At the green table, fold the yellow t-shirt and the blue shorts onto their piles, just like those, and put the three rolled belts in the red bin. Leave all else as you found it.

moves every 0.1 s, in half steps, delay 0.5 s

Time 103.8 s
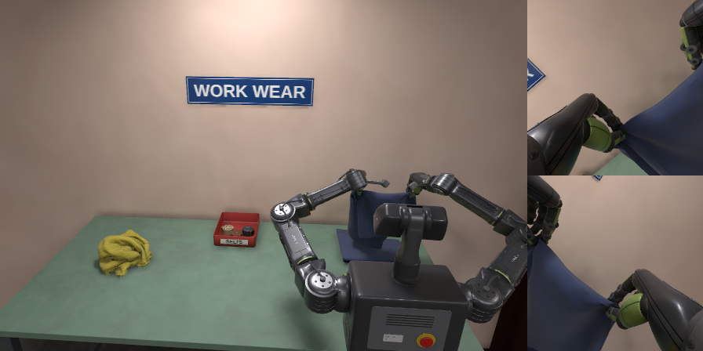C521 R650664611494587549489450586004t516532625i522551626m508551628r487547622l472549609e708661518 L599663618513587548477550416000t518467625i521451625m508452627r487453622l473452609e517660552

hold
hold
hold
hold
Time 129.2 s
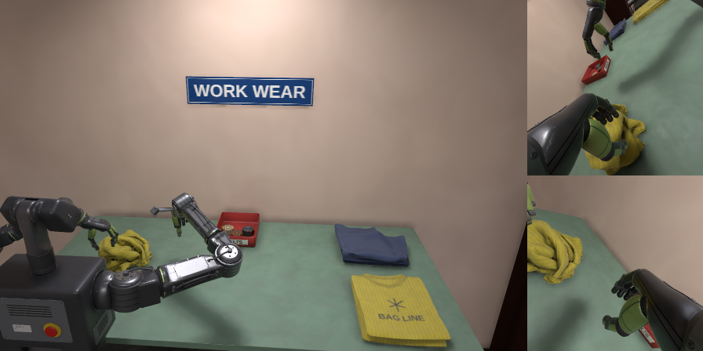C521 R412702602496599513468487594044t515517624i521576625m504576625r488577622l473578609e470682519 L341713588507600504407508464044t515482624i521423626m504423625r488423622l472421609e248692552

R502504496500496500500 L518534506500522503500
R502506496499496498500 L520538509498522504500
R503506497497496500500 L520542512499522506500
R503506497497496500500 L515544511501522504500
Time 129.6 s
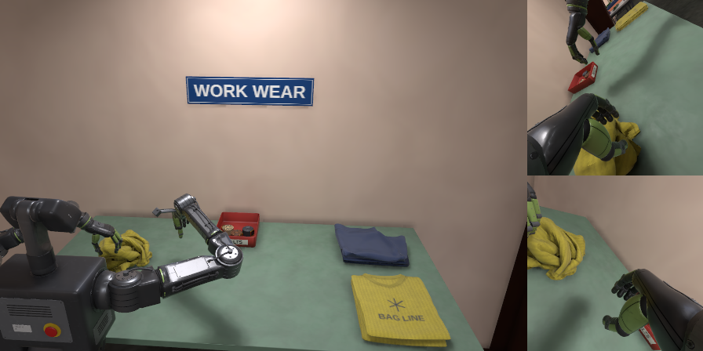C521 R413704602496599511464489593044t515517624i521576625m504576625r488577622l473578609e470682518 L344719587505600502402505480044t515482624i521423626m504423625r488423622l472421609e252695554

R503504497499496498500 L509544508500518503500
R502502496499496498500 L503540503501512502500
R500502497 L500538500
R500502497500498500500 L499534498
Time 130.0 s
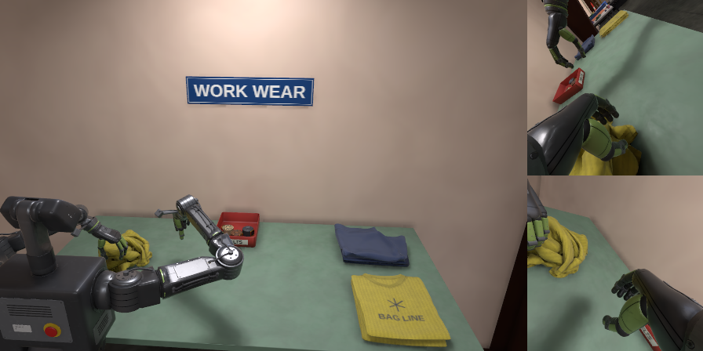C521 R414705601496599510462489592044t515517624i521576625m504576625r488577622l473578609e470683518 L348728588502600500400502496044t515482624i521423626m504423625r488423622l472421609e259698557

R500502497500498500500 L499530498
R499500498500498500500 L499522498e499504498
R499500498 L499516498
L496508498
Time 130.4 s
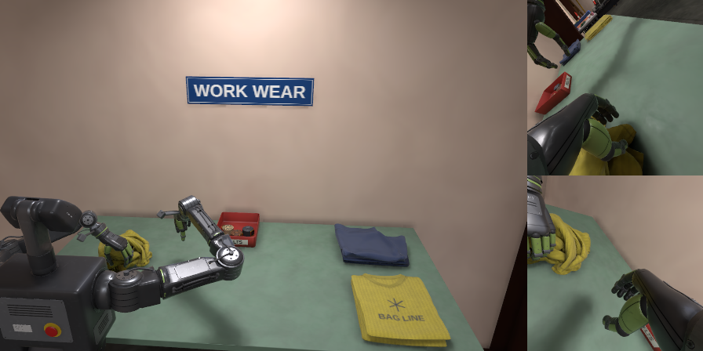C521 R415707601496600508459491591044t515517624i521576625m504576625r488577622l473578609e470683517 L350737590500600500400500508044t515482624i521423626m504423625r488423622l472421609e263702557

hold
L499498498
hold
hold
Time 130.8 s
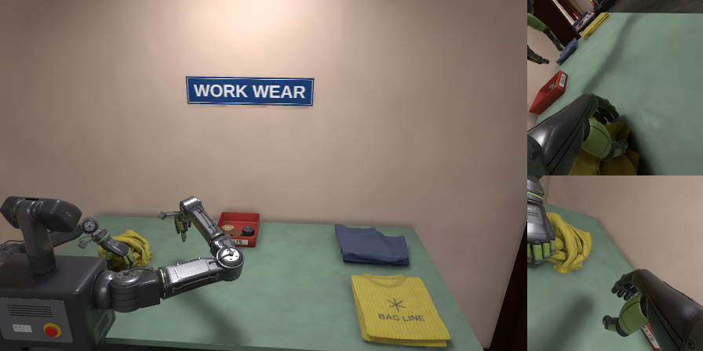C521 R415708601496600508458491590044t515517624i521576625m504576625r488577622l473578609e471684517 L350744590500600501400500508044t515482624i521423626m504423625r488423622l472421609e262704557

hold
hold
R496496498
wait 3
L497500500
L498502504497500500500
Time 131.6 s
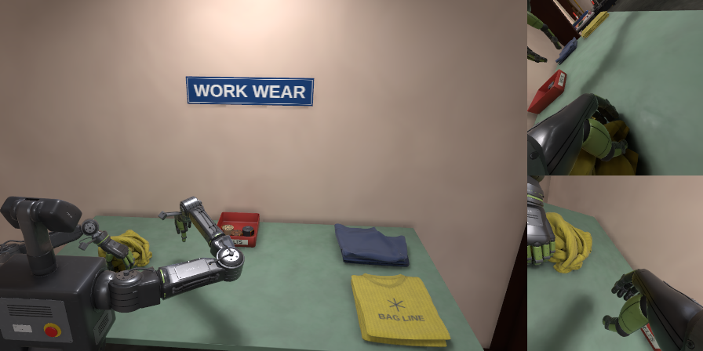C521 R415708601496600508458491590044t515517624i521576625m504576625r488577622l473578609e471684517 L350744590500600501400500508044t515482624i521423626m504423625r488423622l472421609e262704556

L497504505
hold
L497502500
L499504498
L499504498
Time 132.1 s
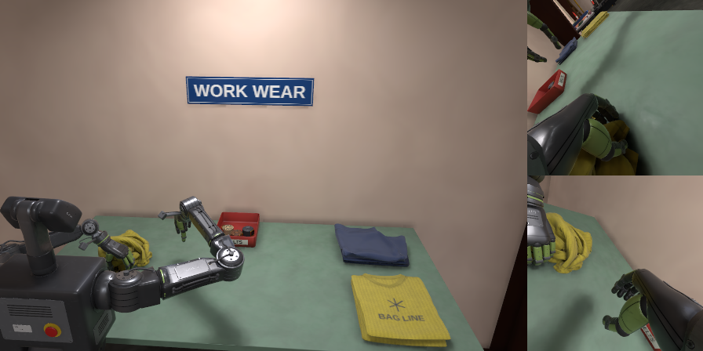C521 R415707601496600508458491590044t515517624i521576625m504576625r488577622l473578609e471684517 L350745591500600500400500508044t515482624i521423626m504423625r488423622l472421609e263705556

L499502498
L496504498
hold
Lt500494500i500506500m500505500r500505500l500505500
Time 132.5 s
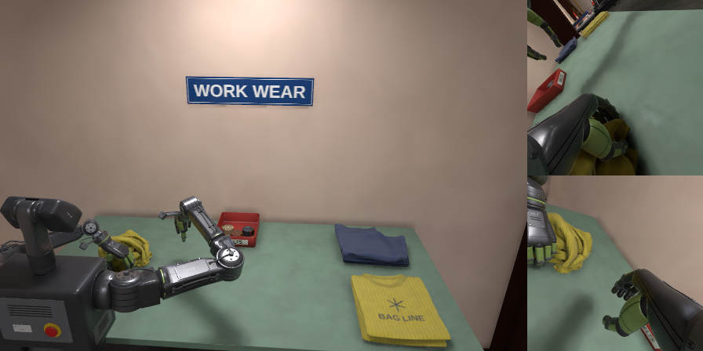C521 R415708601496600508458491590044t515517624i521576625m504576625r488577622l473578609e471684517 L350746591500600499400500508044t515482624i521423626m504423625r488423622l472421609e263705556

L499502498i500506500
Lm500505500r500505500
L496504498t500496500i500506500m500505500r500505500l500505500
Lt500496500i500506500m500505500r500505500l500505500
Li500507500m500505500r500505500l500505500
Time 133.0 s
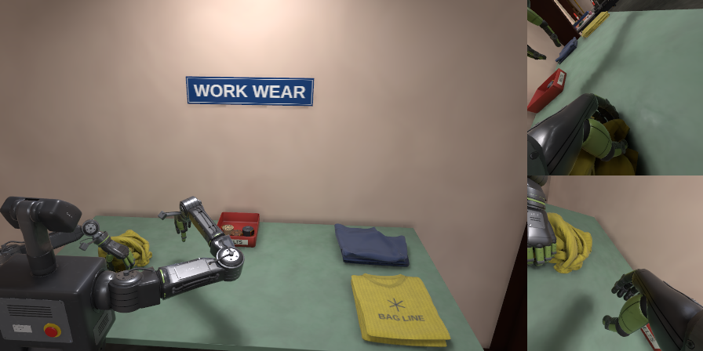C521 R415708601496600508458491590044t515517624i521576625m504576625r488577622l473578609e471684517 L350746591501600500400501508044t515482624i521424626m504423625r488423622l472421609e263705556

Lt500496500i500508499m500505500r500505500l500505500
L494502499t500496500i500508499m500505500r500505500l500505500
Lt500496500i500508499m500505500r500505500l500506500
L496502498t500496500m500505500r500505500l500506500
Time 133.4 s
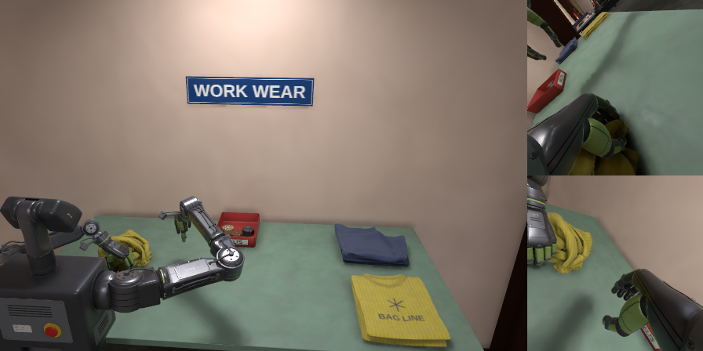C521 R415708601496600508458491590044t515517624i521576625m504576625r488577622l473578609e470684517 L350746591501600499400501508032t515476624i521428626m504430625r488430622l472428609e263705556

Lt500496500i500504500m500505500r500505500l500506500
L499504498t500495500i500504500m500505500r500505500l500506500
Lt500494500i500504500m500505500r500505500l501506500
L499502498t500494500i500505500m500505500r500506500l501506500
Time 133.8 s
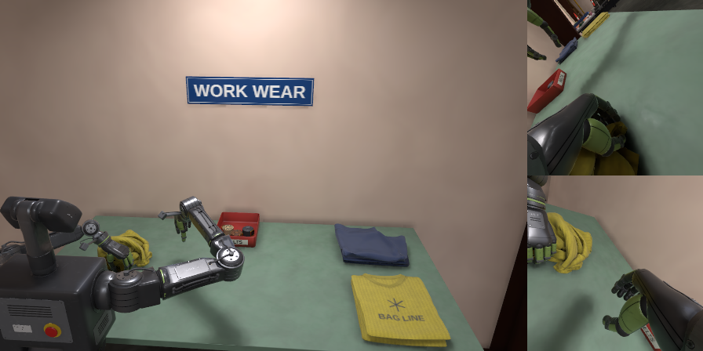C521 R415708601496600508458491590044t515517624i521576625m504576625r488577622l473578609e470684517 L350746591501600499400501508020t515471624i521436625m504437625r488436622l472434609e263705556

R499498498 Lt500492499i500505500m500505500r500506500l500506500
Lt500492499i500505500m500505500r500506500l500506500
Lt499492499i500506500m500506500r500506499l500506500
Lt499492499i500506499m500506499r500505499
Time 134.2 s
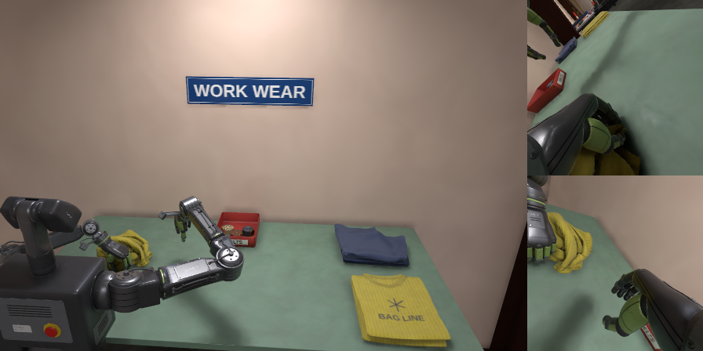C521 R415707601496600508458491590044t515517624i521576625m504576625r488577622l473578609e470684517 L350746591500600500400500508012t515470625i521442625m504443625r488442622l472441610e263705556

Lt499497499i500507498
Lt501484495i499509497m501505498
Lt502472489i498515494m501508496r500501500
Lt504463483i498519491m501510494
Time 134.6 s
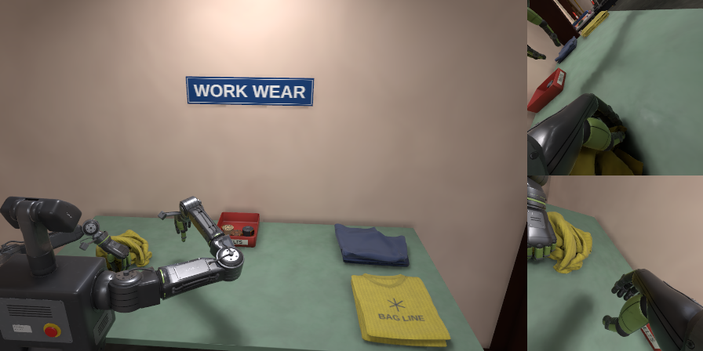C521 R415708601496600508458491590044t515517624i521576625m504576625r488577622l473578609e471684517 L350746591500600500400500508003t516465625i521446626m504448626r488449622l472448610e263705557

hold
Li499520491
hold
hold
hold
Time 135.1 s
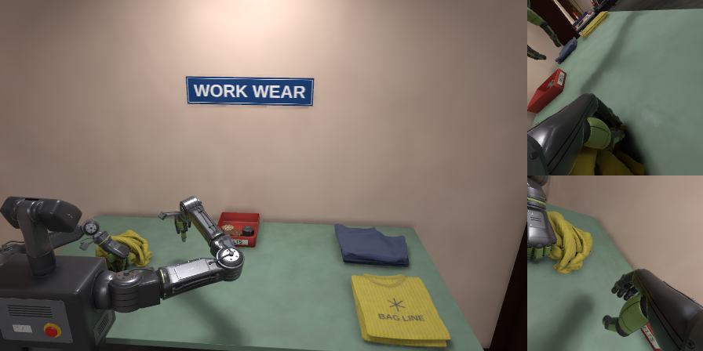C521 R415708601496600508458491590044t515517624i521576625m504576625r488577622l473578609e471684517 L350746591500600500400500508000t515464625i520448626m503450626r488452622l473451610e263705556

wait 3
L498494494
L495488488
L493478479
L491472474
L492472468501496502500
L488476463501494502500
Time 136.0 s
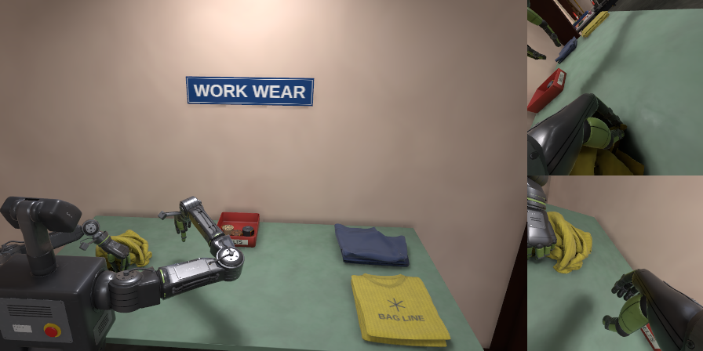C521 R415707601496600508458491590044t515517624i521576625m504576625r488577622l473578609e471684517 L350746591500600500400500508000t515463625i521447626m502451625r488453622l473451610e263705556

L484480459500494500500
L480484457500492500500
L477488454500492500500
L476492455500492500500
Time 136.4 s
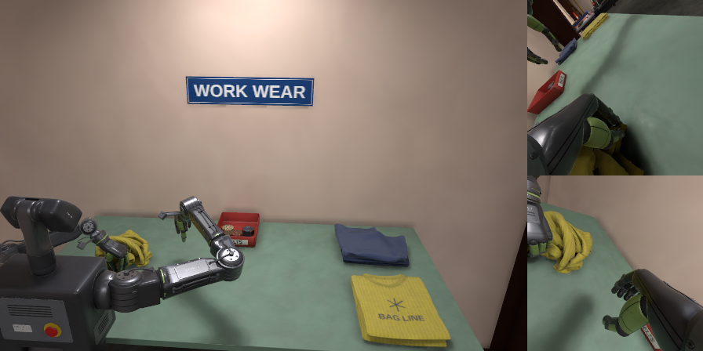C521 R415708601496600508458491590044t515517624i521576625m504576625r488577622l473578609e471684517 L349741587500600500400500508000t515463625i521447626m502451625r488453622l472451610e260703556

L474496456500492500500
L474498459500490500500
L473498460499488498500
L471498462499488498500
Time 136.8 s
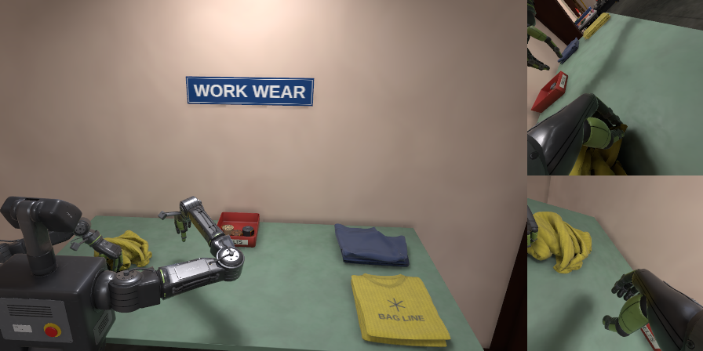C521 R415707601496600508458491590044t515517624i521576625m504576625r488577622l473578609e471684517 L346738578499600500400499502000t515463625i521447626m502451625r488453622l472451610e253702552

L467500463500488500500
L465498464500490500500
L468498467500490500500
L470500470498490501500
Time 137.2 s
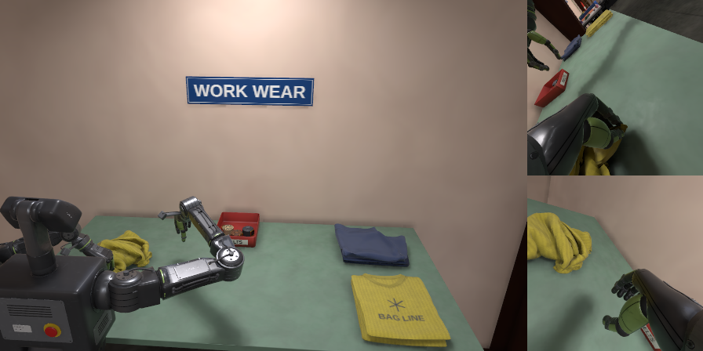C521 R415707601496600508458491590044t515517624i521576625m504576625r488577622l473578609e471684517 L340737569500600500400500495000t515463625i521447626m502451625r488453622l472451610e245703547

L475500476498492501500
L482498484500494500500
L491498492
hold
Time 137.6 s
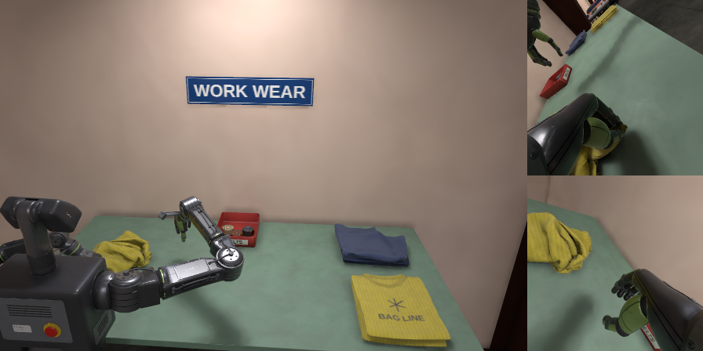C521 R415707601496600508458491590044t515517624i521576625m504576625r488577622l473578609e471684517 L333737562500600500401500487000t515463625i521447626m502451625r488453622l472451610e237702540

hold
hold
hold
hold
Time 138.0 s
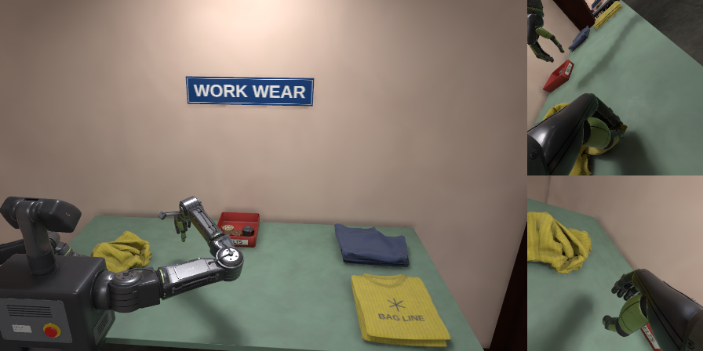C521 R415707601496600508458491590044t515517624i521576625m504576625r488577622l473578609e470684517 L329737558500600500402500481000t515463625i521447626m502451625r488453622l472451610e233701536

hold
R492498499500496500500t500503500i500497500m500497500r500497500l500497500
R486498501499494498500t501507499m500498499
R477498503499492498500t500503500m500497500
R470500504500488500500t501508499i500497500m500498500
R463502505500486500500t500498500i500501500m500501500
R458502506499484498500i501500500m500500501
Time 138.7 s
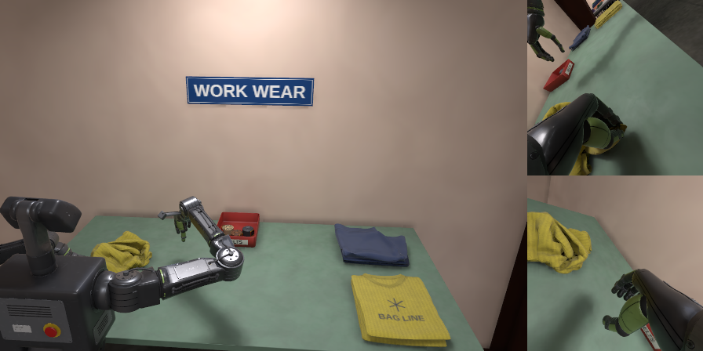C521 R415707601496600508457491590044t515517624i521576625m504576625r488577622l473578609e470684517 L329737558500600500402500481000t515463625i521447626m502451625r488453622l472451610e233701536

R452504508499480498500i500501500m500501500
R451508509499480498500m500499500
R452510508500480500500
R455512508500480500500
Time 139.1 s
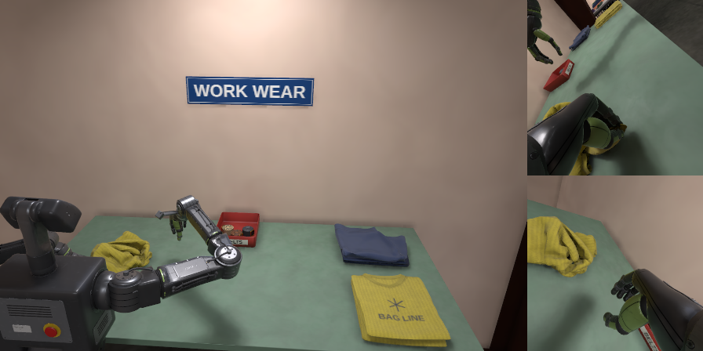C521 R410708602496600507451492587034t516524624i521573625m504573625r488574622l473576609e469684520 L329737558500600500402500481000t515463625i521447626m502451625r488453622l472451610e233701536

R458512509500480500500
R460514507500478497500
R460516507500478497500
R461516509499480498500
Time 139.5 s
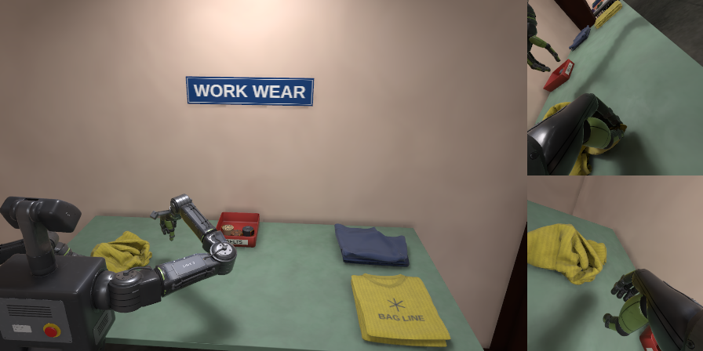C521 R398710605496600505437493578038t515520624i521574625m504573625r488574622l473576609e463686529 L329737558500600500402500481000t515463625i521447626m502451625r488453622l472451610e233701536

R465518508500480500500
R467520507500480500500
R468520508500480500500e475504520
R469520507499480498500
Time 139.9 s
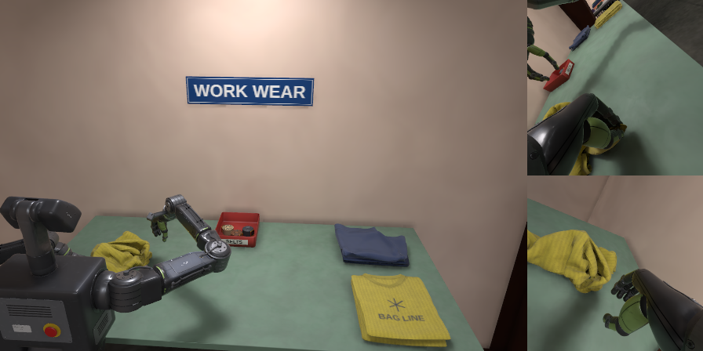C521 R389714607496600504426494567038t515520624i521574625m504573625r488574622l473576609e457688535 L329737558500600500402500481000t515463625i521447626m502451625r488453622l472451610e233701536

R471520506499480498500
R471522506500478500500
R475522508500478500500
R477522506499480498500
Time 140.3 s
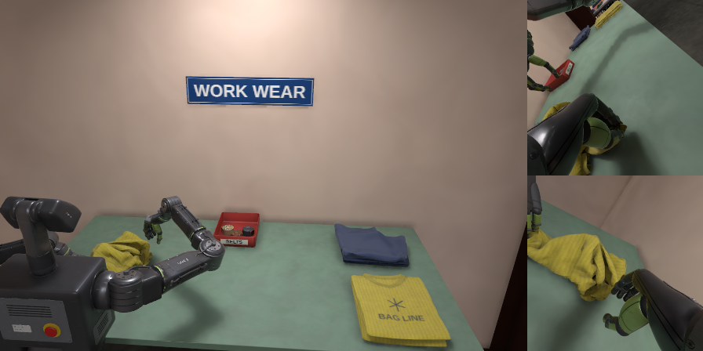C521 R382718609496600503416495555038t515520624i521574625m504573625r488574622l473576609e451689540 L329737558500600500402500481000t515463625i521447626m502451625r488453622l472451610e233701536

R477524506499480498500
R478526508500480497500
R479530509500480497500
R482534510499480496500
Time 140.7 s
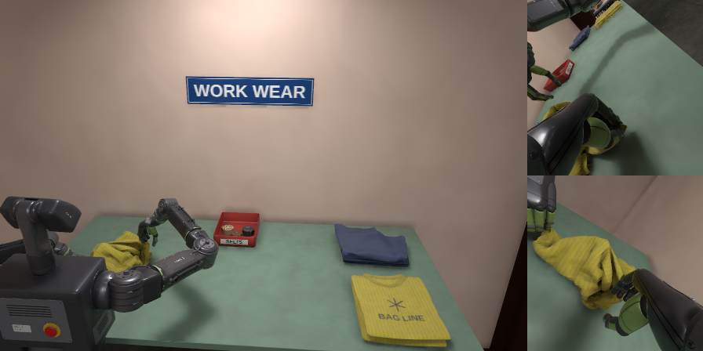C521 R377723610496600502410496543038t515520624i521574625m504573625r488574622l473576609e447691543 L329737558500600500402500481000t515463625i521447626m502451625r488453622l472451610e233701536

R488536507499482496500
R493536504500486497500
R497534500
R500530497
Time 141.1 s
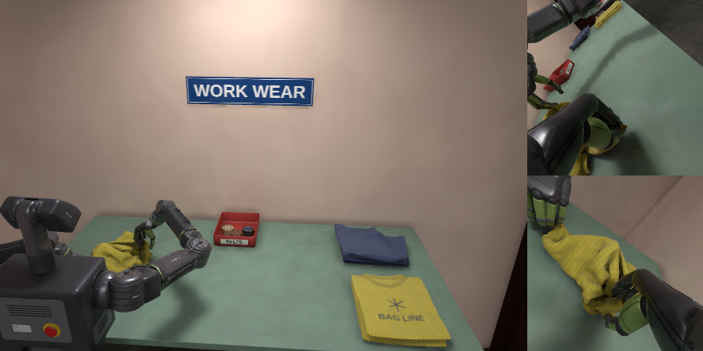C521 R371730613498600500404498526038t515520624i521574625m504573625r488574622l473576609e438694548 L329737558500600500402500481000t515463625i521447626m502451625r488453622l472451610e233701536

R503524497
R502518499
hold
hold
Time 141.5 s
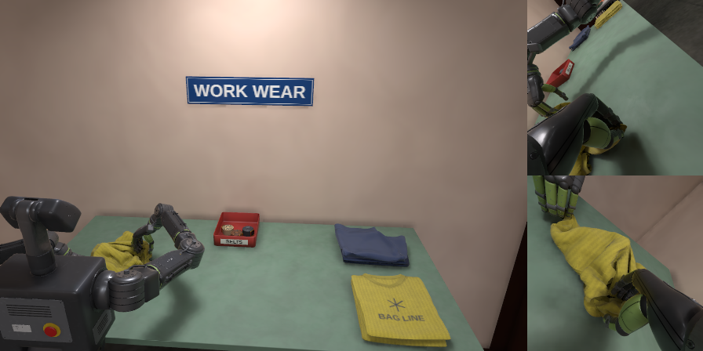C521 R369738614500600499401500517038t515520624i521574625m504573625r488574622l473576609e432697550 L329737558500600500402500481000t515463625i521447626m502451625r488453622l472451610e233701536

hold
hold
R503498497
R504500499
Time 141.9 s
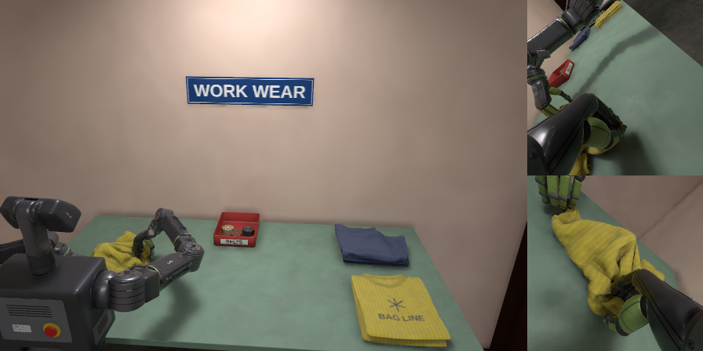C521 R369742614500600500401500517038t515520624i521574625m504573625r488574622l473576609e432699550 L329737558500600500402500481000t515463625i521447626m502451625r488453622l472451610e233701536

R503500497500498500500
hold
hold
R502498499
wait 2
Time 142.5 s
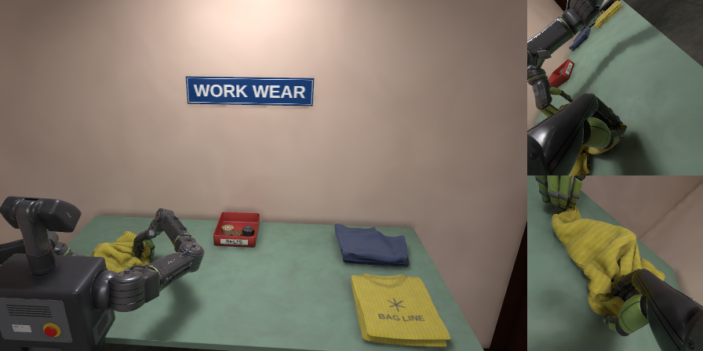C521 R370742614500600500401500516038t515520624i521574625m504573625r488574622l473576609e432699550 L329737558500600500402500481000t515463625i521447626m502451625r488453622l472451610e233701536

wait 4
R500500500500502500500
R501504502t500504500i500496500m500495500r500495500l500494500
R501504502
Ri500496500m500495500r500495500
Rt500503500i500496500m500495500r500495500l500495500
Ri500496500m500495500r500495500l500495500
Rt500503500i500496500m500495500r500495500l500495500
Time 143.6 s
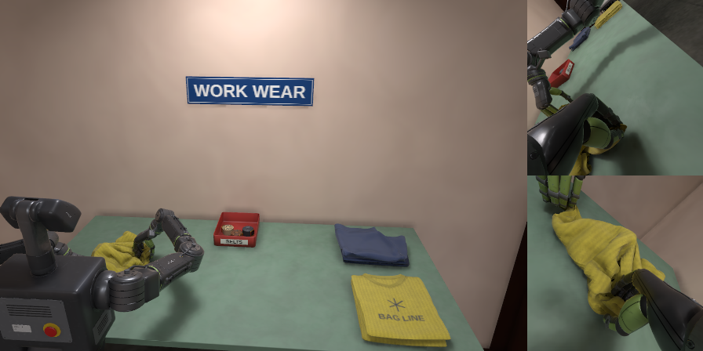C521 R370743614500600500401500517037t515521624i521573625m504572625r488573622l473575609e432699550 L329737558500600500402500481000t515463625i521447626m502451625r488453622l472451610e233701536

Rt500503500i500496500m500495500r500495500l500495500
Ri500496500m500495500r500495500l500495500
Rt499503500i500496500m500495500r500495500l500495500
Rt499503500i500496500m500495500r500495500l500495500
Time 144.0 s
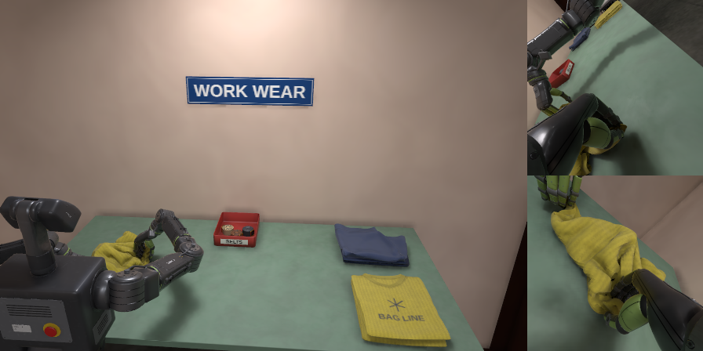C521 R370743615500600500401500517028t515525624i521568625m504566625r488567622l473568609e432699550 L329737558500600500402500481000t515463625i521447626m502451625r488453622l472451610e233701536

Rt500504500i500496500m500495500r500495500l500495500
Rt500504500i500496500m500495500r500495500l500495500
Rt500504500i500496500m500494499r500494500l500495500
Rt500504500i500496500m500494499r500494500l500495500
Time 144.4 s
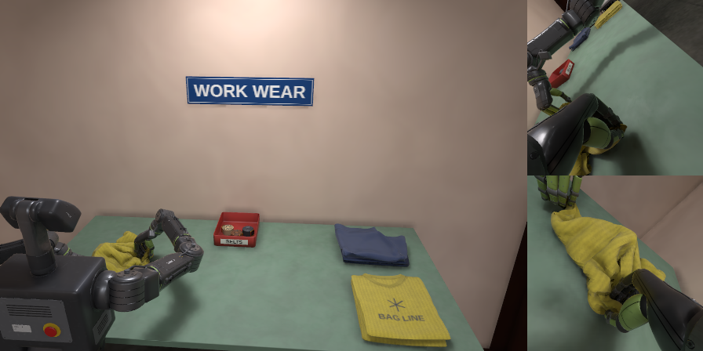C521 R370743615500600500401500517019t515528624i521562625m504560625r488560622l473561609e432699550 L329737558500600500402500481000t515463625i521447626m502451625r488453622l472451610e233701536

Rt500504500i500495500m500495500r500494500l500495500
Rt500505500i500495500m500495500r500495499l500495500
Rt500505500i500495500m500496500
Rt500506500i500494500
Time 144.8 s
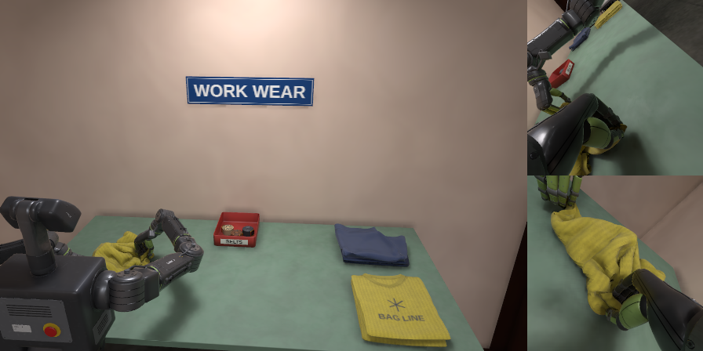C521 R370743615500600500401500517010t515531624i521558625m504555626r488555622l472556609e432699550 L329737558500600500402500481000t515463625i521447626m502451625r488453622l472451610e233701536

Rt500508499i500493498r500499500
Rt501509497i500495498m500496498
Rt502522493i499489496m501493497
Rt504533486i498485494m501490495
